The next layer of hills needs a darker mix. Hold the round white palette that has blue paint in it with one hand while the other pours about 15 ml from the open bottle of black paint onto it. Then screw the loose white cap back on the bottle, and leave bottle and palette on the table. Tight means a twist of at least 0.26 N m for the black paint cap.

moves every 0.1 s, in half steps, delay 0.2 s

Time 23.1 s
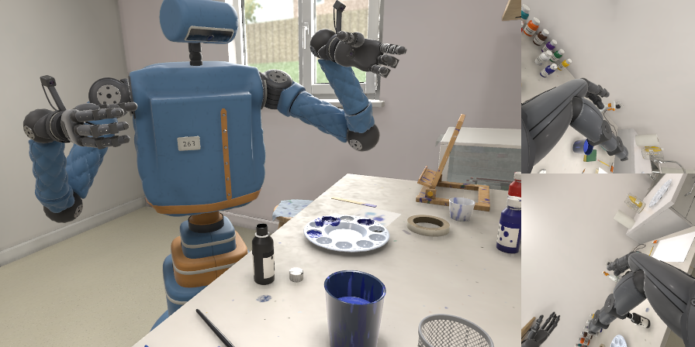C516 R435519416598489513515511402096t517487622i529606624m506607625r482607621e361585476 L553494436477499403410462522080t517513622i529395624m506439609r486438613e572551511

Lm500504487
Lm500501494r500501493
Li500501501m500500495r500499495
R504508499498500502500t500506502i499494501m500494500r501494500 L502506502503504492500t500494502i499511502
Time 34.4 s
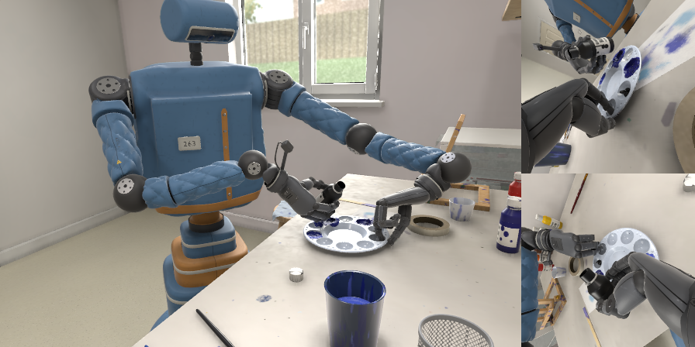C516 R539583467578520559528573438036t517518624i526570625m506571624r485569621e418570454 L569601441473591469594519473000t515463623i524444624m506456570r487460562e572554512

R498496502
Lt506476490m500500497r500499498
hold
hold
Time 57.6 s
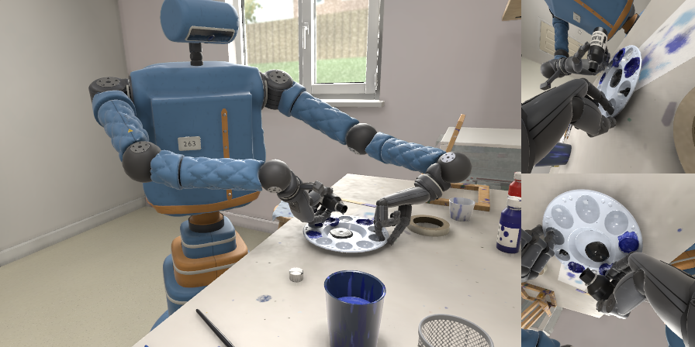C516 R539587467572504569487599508035t516518624i526570625m506571625r485569621e430549446 L569601441473591469594519473000t516463623i524444624m506455563r487458557e572554512

R500496500504500503500
R498496500
hold
hold
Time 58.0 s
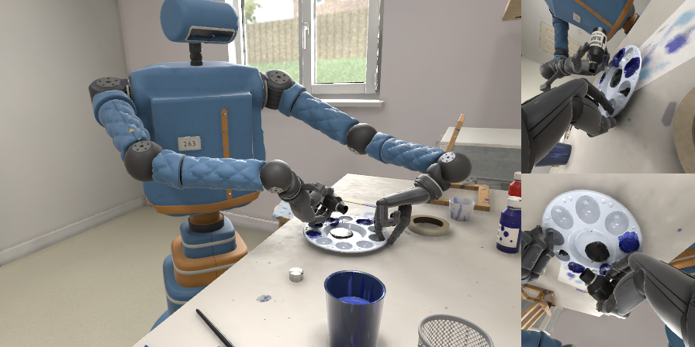C516 R539587467572503569486598510035t516518624i526570625m506571625r485569621e431549446 L569601441473591469594519473000t516463623i524444624m506455563r487458557e572554512

hold
R498498500
hold
R500496500
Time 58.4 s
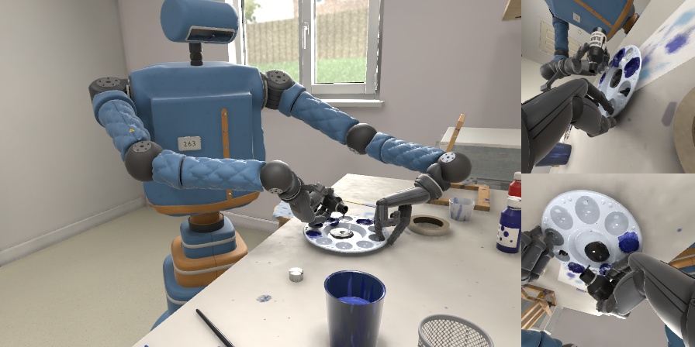C516 R539587467572503569486598510035t516518624i526570625m506571625r485569621e431549446 L569601441473591469594519473000t516463623i524444624m506455563r487458557e572554512

R500496498502500500500
hold
hold
hold
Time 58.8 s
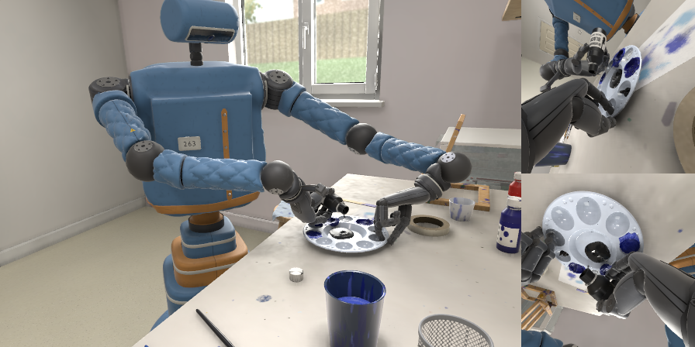C516 R539587466572503569485598511035t516518624i526570625m506571625r485569621e432549447 L569601441473591469594519473000t516463623i524444624m506455563r487458557e572554512

hold
hold
R498498500e506490499
Re508486499
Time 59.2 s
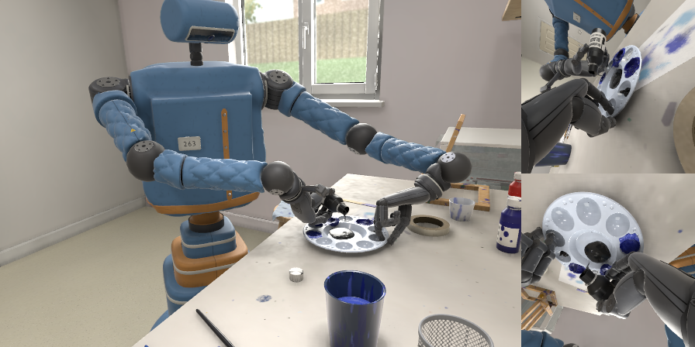C516 R539587466572503570485598511035t516518624i526570625m506571625r485569621e432549447 L569601441473591469594519473000t516463623i524444624m506455563r487458557e572554512

R498496498502500500500
R498496500
hold
hold
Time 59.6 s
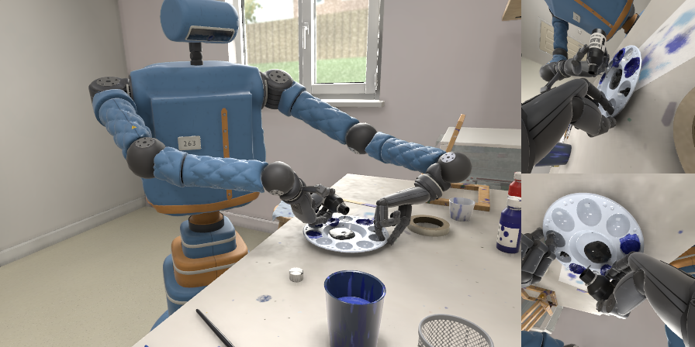C516 R539587466572502570485598512035t516518624i526570625m506571625r485569621e433547447 L569601441473591469594519473000t516463623i524444624m506455563r487458557e572553512

hold
R495496503485500492500
R495496507472500484500
R493496507468500481500
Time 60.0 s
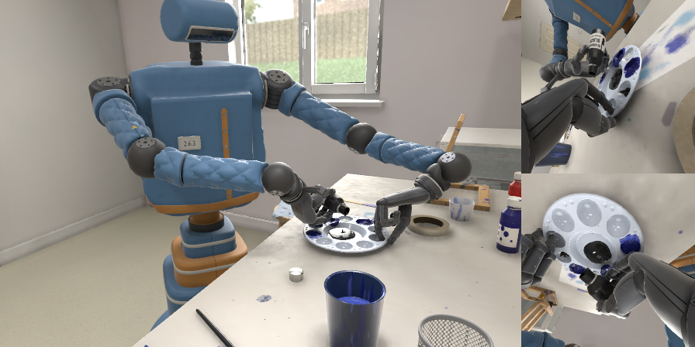C516 R539587466572504570487599508035t516518624i526570625m506571625r485569621e431547446 L569601441473591469594519473000t516463623i524444624m506455563r487458557e572553512

R495494505468500481500
R495494503468500481500e481482481
R495492503468500481500
R496490501468500481500e483496490
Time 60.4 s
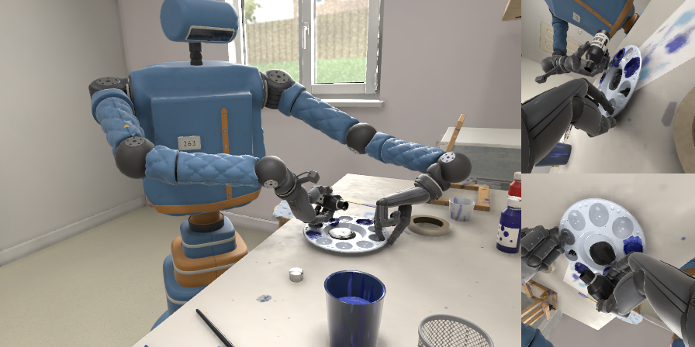C516 R539586467573509568500599486035t516518624i526570625m506571625r485569621e426544441 L569601441473591469594519473000t516463623i524444624m506455563r487458557e572554512

R498490500470500482500e486506496
R498494502483500490500
R498496502494502497500
hold
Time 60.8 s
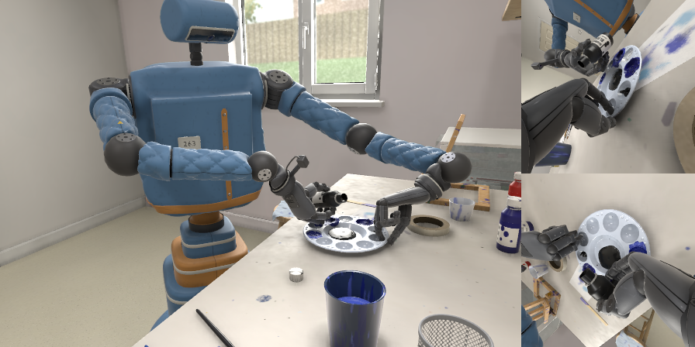C516 R539585467574515566513593464035t516518624i526570625m506571625r485569621e423543439 L569601441473591469594519473000t516463623i524444624m506455563r487458557e572554512

hold
hold
hold
hold
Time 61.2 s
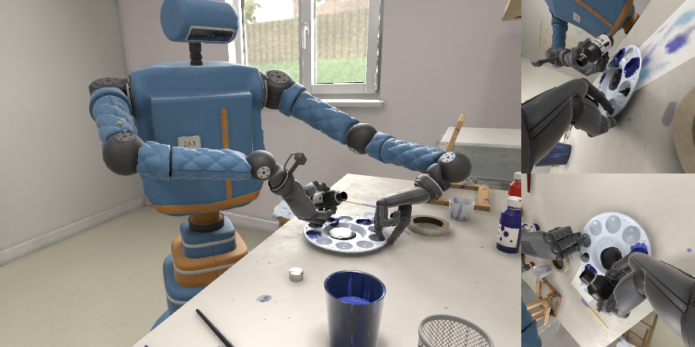C516 R539585467575515565513592463035t516518624i526570625m506571625r485569621e423543439 L569601441473591469594519473000t516463623i524444624m506455563r487458557e572554512

hold
hold
hold
hold
